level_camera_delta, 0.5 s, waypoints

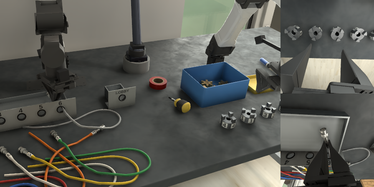R -229 546 850, 8 99 -10, 78 0 63, 8. L 405 478 849, -3 100 6, 97 1 25, 75. Camera 591, 3 52 85, 100 -5 0

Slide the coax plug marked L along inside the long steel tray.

R493510505500490501492 L500500500
